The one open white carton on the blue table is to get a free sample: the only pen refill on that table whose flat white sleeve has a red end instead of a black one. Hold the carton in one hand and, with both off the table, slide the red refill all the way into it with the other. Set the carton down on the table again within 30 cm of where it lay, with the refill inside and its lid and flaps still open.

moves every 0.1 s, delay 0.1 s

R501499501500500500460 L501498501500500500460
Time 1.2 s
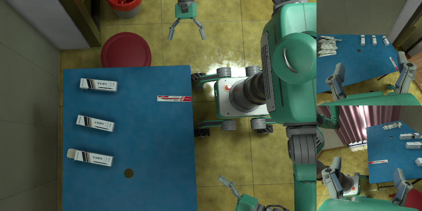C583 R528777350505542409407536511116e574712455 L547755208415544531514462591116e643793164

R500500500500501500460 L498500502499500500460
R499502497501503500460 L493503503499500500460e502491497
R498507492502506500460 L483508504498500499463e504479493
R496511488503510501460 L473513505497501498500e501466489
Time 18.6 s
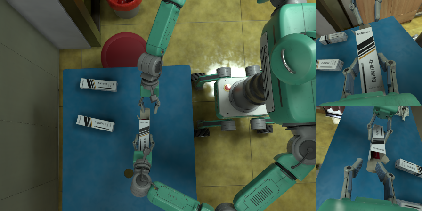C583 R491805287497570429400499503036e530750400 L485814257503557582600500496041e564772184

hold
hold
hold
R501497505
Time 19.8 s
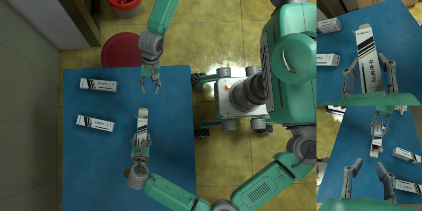C583 R492798308497573432400500504036e535743418 L482824258503574567600500496041e559769189

R501495511 L500525500
L501522500499500500500
R501498502 L502516500
L501508501
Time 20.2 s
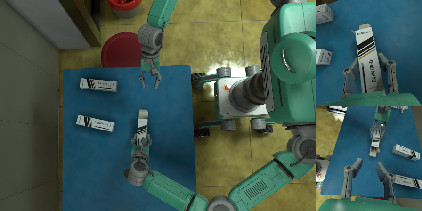C583 R492797310497574433400500504036e535743420 L482835257503576565600500496041e558773191

L501503501
L501500501
hold
hold
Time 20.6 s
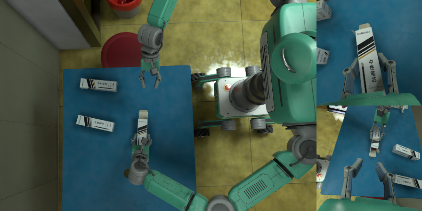C583 R492797310497574433400500504036e535743420 L482836257502576565600500496041e558774191

hold
L501499501500500500528
hold
hold
hold
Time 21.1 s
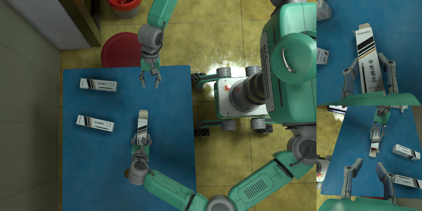C583 R492797310497574433400500504036e535743420 L482836257502576565600500496053e558774191

hold
hold
L501495499
L501490496
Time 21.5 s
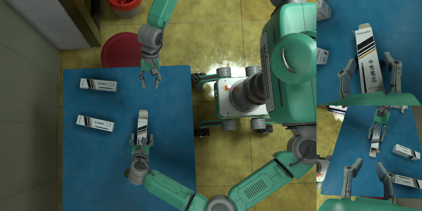C583 R492797310497574433400500504036e535743420 L482836257503576565600500496070e558774191

L501481491
L501472485
L500466481
L500465480
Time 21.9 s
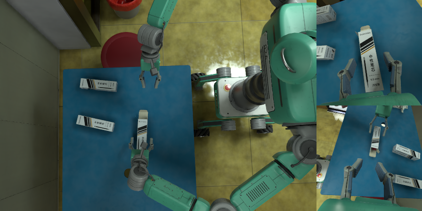C583 R492797310497574433400500504036e535743420 L482825251502576565600500496070e560769187

L501470484
L501479489
L501487494
hold
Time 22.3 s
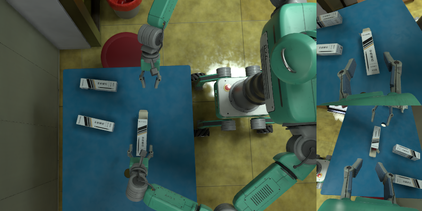C583 R492797310497574433400500504036e535743420 L482816245502576565600500496070e562765185

hold
hold
hold
hold
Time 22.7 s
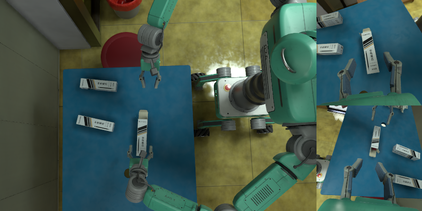C583 R492797310497574433400500504036e535743420 L482816245502576565600500496070e562765185

hold
hold
hold
hold
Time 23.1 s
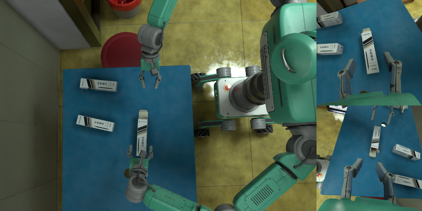C583 R492797310497574433400500504036e535743420 L482816245502576565600500496070e562765185

done
